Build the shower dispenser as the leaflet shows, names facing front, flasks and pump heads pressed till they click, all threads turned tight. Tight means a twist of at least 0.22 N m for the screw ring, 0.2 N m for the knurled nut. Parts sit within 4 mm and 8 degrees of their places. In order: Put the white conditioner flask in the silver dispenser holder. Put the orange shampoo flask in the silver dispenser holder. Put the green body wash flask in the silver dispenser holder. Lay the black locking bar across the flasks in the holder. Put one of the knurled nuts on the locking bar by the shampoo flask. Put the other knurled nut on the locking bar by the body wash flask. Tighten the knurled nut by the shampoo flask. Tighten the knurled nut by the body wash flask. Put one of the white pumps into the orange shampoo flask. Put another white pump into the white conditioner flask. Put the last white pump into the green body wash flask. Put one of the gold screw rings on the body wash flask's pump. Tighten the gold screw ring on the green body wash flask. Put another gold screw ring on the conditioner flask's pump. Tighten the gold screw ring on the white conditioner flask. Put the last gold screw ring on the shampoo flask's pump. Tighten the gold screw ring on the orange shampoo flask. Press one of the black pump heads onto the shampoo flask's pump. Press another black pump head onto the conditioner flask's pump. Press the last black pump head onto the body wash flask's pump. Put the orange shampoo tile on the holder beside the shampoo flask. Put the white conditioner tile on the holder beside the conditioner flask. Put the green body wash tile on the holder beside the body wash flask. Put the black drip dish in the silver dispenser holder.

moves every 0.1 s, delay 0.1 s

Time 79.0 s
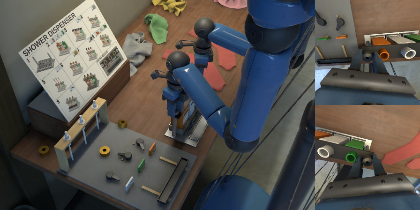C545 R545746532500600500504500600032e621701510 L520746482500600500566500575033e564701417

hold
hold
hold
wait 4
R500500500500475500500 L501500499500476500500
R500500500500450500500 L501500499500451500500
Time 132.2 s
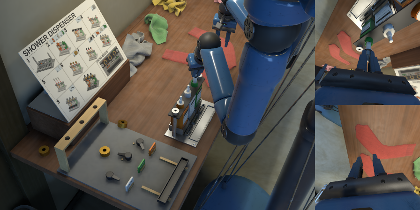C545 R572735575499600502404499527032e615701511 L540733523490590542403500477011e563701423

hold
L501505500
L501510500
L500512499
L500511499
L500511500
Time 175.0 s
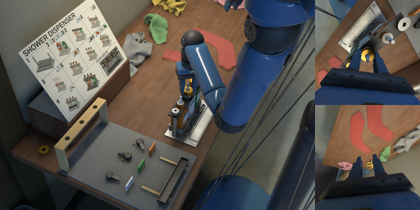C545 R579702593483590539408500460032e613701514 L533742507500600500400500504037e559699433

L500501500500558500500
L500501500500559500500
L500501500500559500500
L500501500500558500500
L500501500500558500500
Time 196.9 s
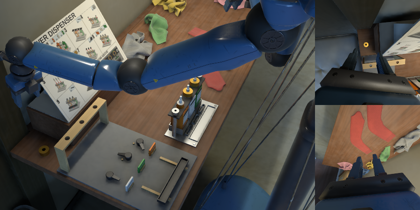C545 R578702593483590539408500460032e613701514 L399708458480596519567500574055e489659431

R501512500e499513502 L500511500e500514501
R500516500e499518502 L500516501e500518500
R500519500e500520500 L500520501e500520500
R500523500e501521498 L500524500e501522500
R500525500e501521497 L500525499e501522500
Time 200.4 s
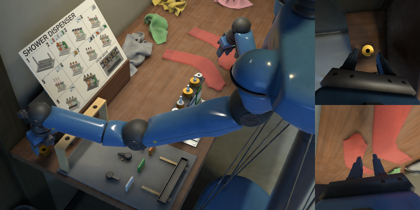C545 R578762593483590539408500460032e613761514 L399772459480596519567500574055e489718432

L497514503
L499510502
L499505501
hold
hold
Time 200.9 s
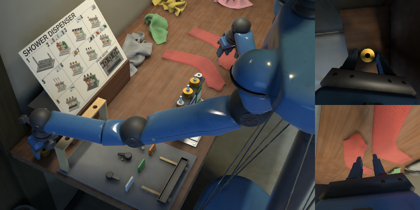C545 R578762593483590539408500460032e613761514 L398778460480596519567500574055e488716433

L501500500500500500460
L501500500500499500460
L500500500500499500460
L500500500500500500460
L500499500500501500462
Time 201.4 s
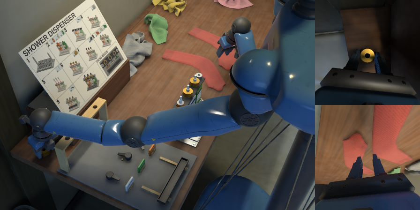C545 R578762593483590539408500460032e613761514 L398778460480596519567500574037e488716433

hold
hold
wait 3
R500499500 L500499500
R500495500e500496501 L500496500e500497500
R500490500e500490501 L500490500e501491500
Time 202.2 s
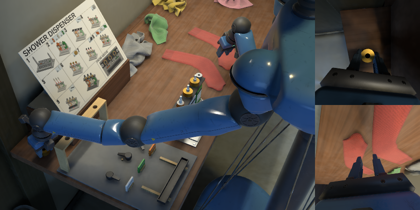C545 R578761593483590539408500460032e613760515 L398777460480596519567500574037e488715433

R501486500e500485500 L501486500e500486500
R501482500e500482500 L501482500e500482500
R500478500e499480502 L500477500e500481500
R500476500e498480504 L500475500e500481500
R500477499e499481503 L500477499e501482500
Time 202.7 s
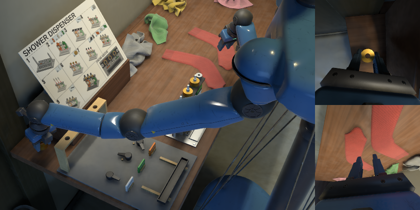C545 R578750593483590539408500460032e612750516 L398766460480596519567500574037e488706433

R500481499e500481500 L500481499e500481500
R500482500e500481500 L500482500e500481500
R501482500e500481500 L500482500e500481501
R501480500e500481500 L501480500e501482501
R500481500e500480500 L501480500e501481500
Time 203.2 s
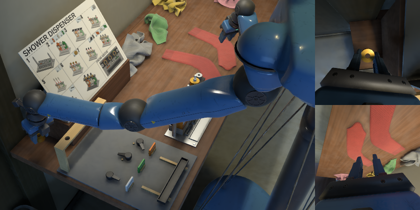C545 R579739593483590539408500460032e612740516 L398755460480596519567500574037e488696433

R500480500e500480500 L500480500e500480501
R500481500e500480500 L500481500e500480501
R500481500e500480499 L500481500e500480500
R500480500e500480500 L500480500e500480500
R500481500e500480500 L500480500e500481500
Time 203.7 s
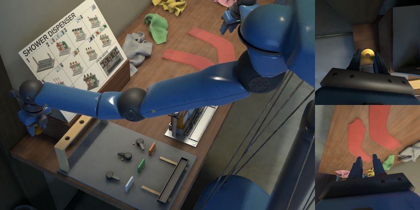C545 R578728593483590539408500460032e612729516 L398745460480596519567500574037e488684433

R501480500e500480500 L500480500e500481500
R501481500e500480499 L501481500e500481500
R500481500e500480499 L501481500e500481500
R500481499e500480500 L500481500e500480500
R500480499e500480501 L500479500e500480500
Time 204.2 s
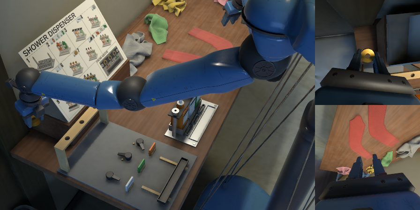C545 R578717593483590539408500460032e612718516 L398734460480596519567500574037e488674433

R500480500e500480501 L500479500e500481500
R500480500e500480501 L500480499e500481500
R501481500e500480500 L500481499e500481500
R501481500e500480499 L500481500e500481500
R500483500e501480498 L500483500e500480501
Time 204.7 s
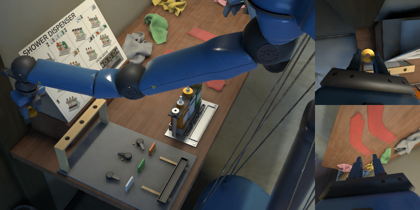C545 R579707593483590539408500460032e612707516 L398723460480596519567500574037e488663433

R500486500e502480496 L500486500e500480501
R500491500e502485496 L501490500e500486501
R500495500e500493499 L500495500e500494501
L500499500
R500499500
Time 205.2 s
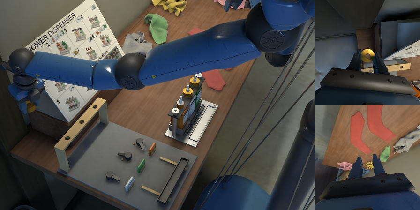C545 R579702593483590539408500460032e613701514 L398719460480596519567500574037e488656433

hold
hold
B499500500
B494500500
B481499501
B466499502
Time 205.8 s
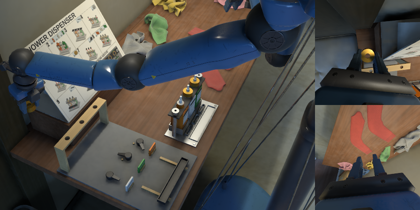C545 R579703593483590539408500460032e616701513 L399719459480596519567500574037e491656431

B453499503
B448498504
B449498504
B457499503
B471499502
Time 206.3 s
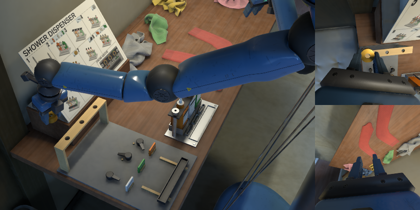C545 R604702580482590539409500459032e639701502 L425717445479596519566500575037e515657418

B488499501
hold
hold
hold
hold
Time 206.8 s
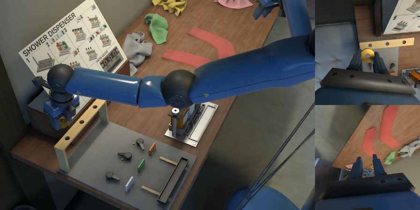C545 R605703580483590539409500459032e641701501 L426720443480596518566500575037e518656417

hold
hold
hold
hold
hold
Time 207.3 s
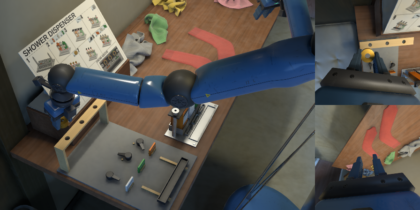C545 R607702579482590539409500459032e642701501 L429718442479596519566500575037e518657417

L511501507500503500500
L527500513500505500500
L543500519500508500500
L552499524500510500500
L556501527500511500500
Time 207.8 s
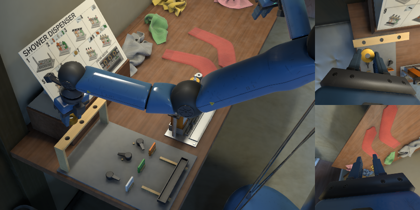C545 R606702579483590539409500459032e642701501 L441719449481596520573500568037e532673419

L555503528500512499500
L554504528500512499500
L554503528500511499500
L555502527500511499500
L556501527501511499500
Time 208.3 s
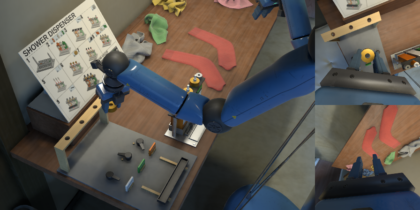C545 R606702579483590539409500459032e642701501 L471720465485596523586500551037e552688422

L556501527501511499500
L555502527500512500500
L555502528500512500500
L554502528500511499500
L553503526500511499500
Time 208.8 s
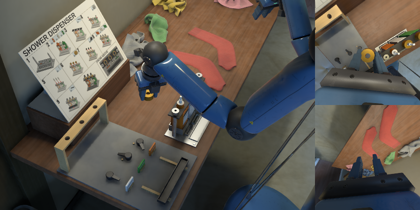C545 R606702579483590539409500459032e642701501 L501721481491596526595501532037e568695422

L551505525500511499500
L542510521501509499500
L532514516501507499500
L519516509500504500500
L508515504500502500500
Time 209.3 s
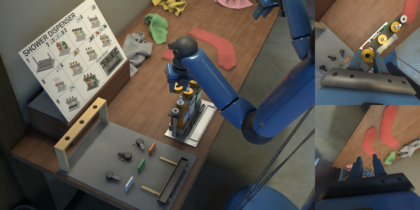C545 R606702579482590539409500459032e642701501 L524726492496596527599500516037e578698421

L502509501
hold
hold
hold
hold
hold
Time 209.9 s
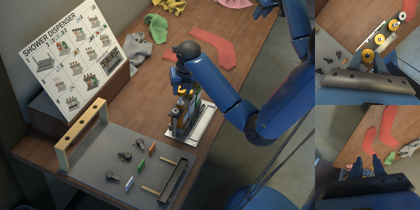C545 R606702579482590539409500459032e642701501 L525729493496596527599500515037e578698420

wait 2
L501512499
L501524498
L501525498
L500520499
L500515499
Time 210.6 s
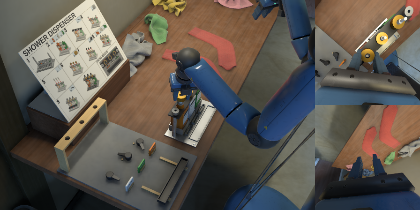C545 R606702579483590539409500459032e642701501 L525738492496596527599500515037e580698418

L500512499
L500506500
hold
hold
L500500500500500500510
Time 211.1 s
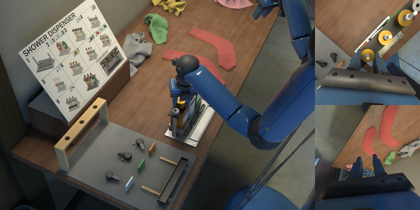C545 R606702579483590539409500459032e642701501 L525742492496596527599500515037e581699418

L500500500500500500508
hold
hold
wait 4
L501498500494500499500
L501496500488500499500
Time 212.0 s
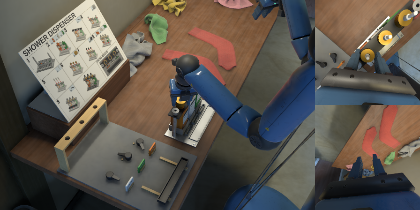C545 R606702579482590539409500459032e642701501 L525743492496596526599500515045e580698419

L499497500486500498500
L500501500486500498500
L500502500488500499500
L500501499491498499500
L500500499496485499500
